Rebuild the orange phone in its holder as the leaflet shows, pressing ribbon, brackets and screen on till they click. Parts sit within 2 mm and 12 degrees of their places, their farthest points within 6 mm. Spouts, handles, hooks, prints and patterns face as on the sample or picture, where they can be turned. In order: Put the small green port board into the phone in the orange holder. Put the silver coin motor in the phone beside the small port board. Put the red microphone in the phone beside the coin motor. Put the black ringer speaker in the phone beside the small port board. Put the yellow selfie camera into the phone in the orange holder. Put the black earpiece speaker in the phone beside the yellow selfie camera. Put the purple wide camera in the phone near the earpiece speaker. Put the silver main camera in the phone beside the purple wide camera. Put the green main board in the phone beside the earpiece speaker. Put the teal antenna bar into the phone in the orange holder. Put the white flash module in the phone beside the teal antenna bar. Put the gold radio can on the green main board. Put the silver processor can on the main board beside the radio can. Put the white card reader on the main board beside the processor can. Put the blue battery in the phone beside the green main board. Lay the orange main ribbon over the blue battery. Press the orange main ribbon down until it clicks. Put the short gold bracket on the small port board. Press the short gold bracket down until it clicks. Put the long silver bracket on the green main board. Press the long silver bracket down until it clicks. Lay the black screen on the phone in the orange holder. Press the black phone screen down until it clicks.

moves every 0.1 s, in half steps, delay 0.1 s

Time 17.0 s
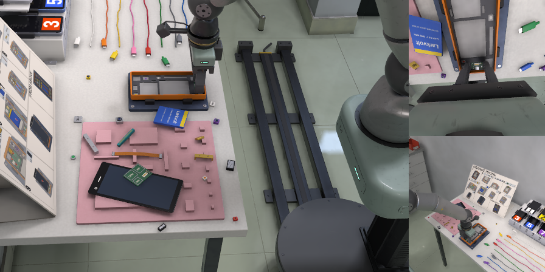C546 R514727505500600500490500600034e581608494

R497476497
R480470483
R463472467500500500483
R446482451
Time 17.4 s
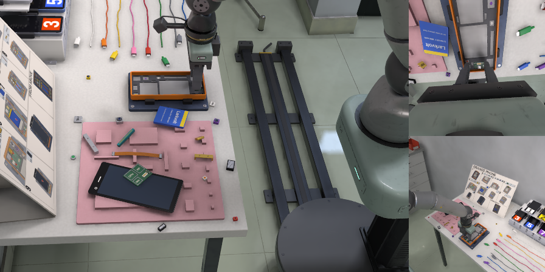C546 R511722502500600500490500600034e582607493

R432492441
R427500436
R427500436
R424500435
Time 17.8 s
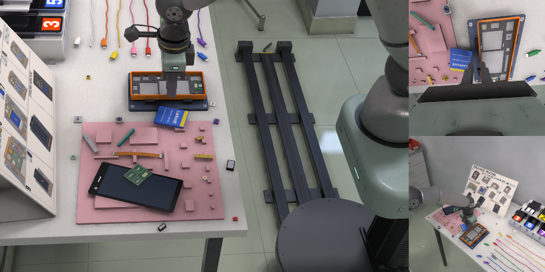C546 R496720489500600500490500600017e574612489

R424500435500498500500
R426500434
R426500434
R426502434
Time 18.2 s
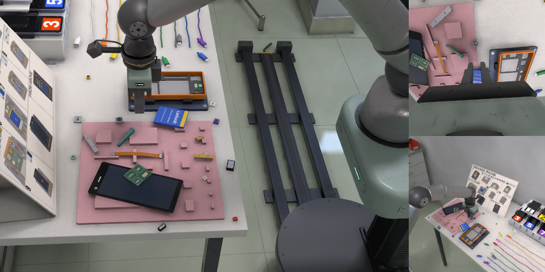C546 R480720475501600501490499599017e562621483

R426502434499498502500
R424500435
R426500434
R430508439
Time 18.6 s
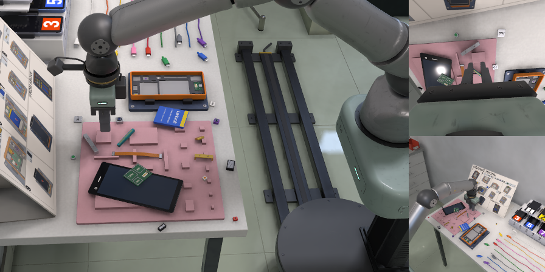C546 R463720460500600500489500599017e550635476

R438516445
R453528462
R470534476
R484530488
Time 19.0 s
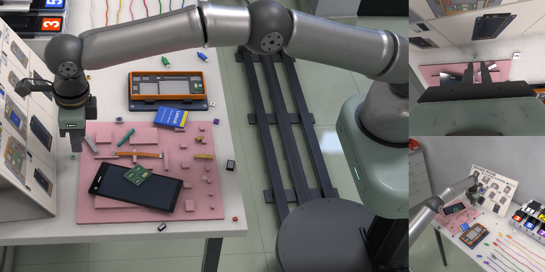C546 R451725449500600500489500599017e540657469

R493522496
R498510499
hold
hold
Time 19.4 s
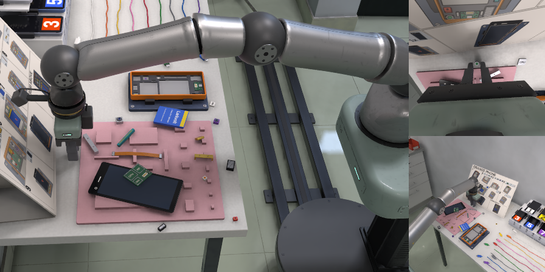C546 R450729448500600500489500599017e538663468

R500500500
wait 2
R501506502
R502510501
R502510501
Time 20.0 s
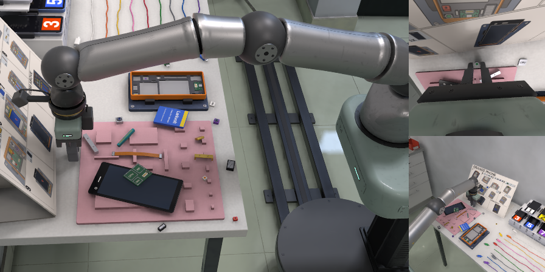C546 R450730449500600500489500599017e538662468

R500508500
R498506501
R500506500
hold
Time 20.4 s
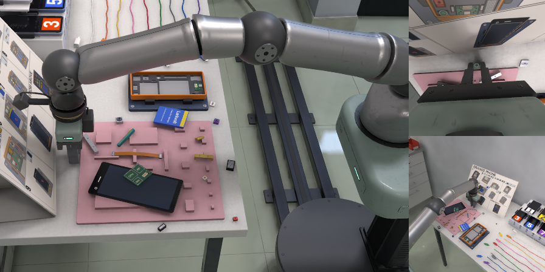C546 R450731449500600500489500599017e538662468

R500500500500500500493
R500500500
hold
R500500500500500500497
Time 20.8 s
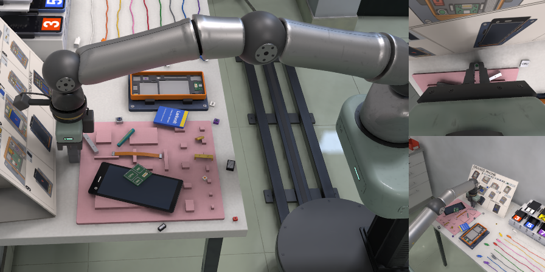C546 R450732449500600500489500599010e538662468

hold
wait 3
R500488500500498500500
R502472501500496500500
R511456507500486500500
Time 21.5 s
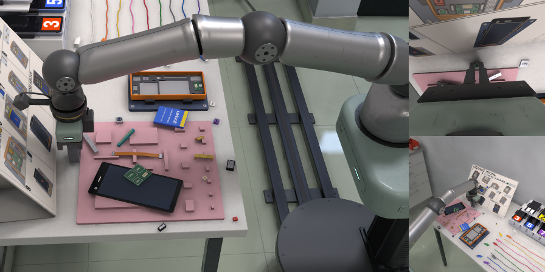C546 R450731449500600500488500599009e538662469

R519450515500474500500
R533460528500466500500
R544474537499464498500
R554486540499464498500
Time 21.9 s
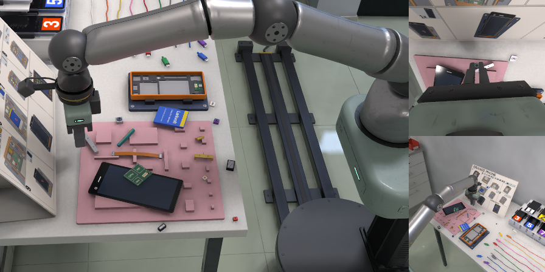C546 R455721452500600500471500596009e542650471

R554496542500464500500
R554500542500464500500
R554500542500464500500
R554500542502464499500
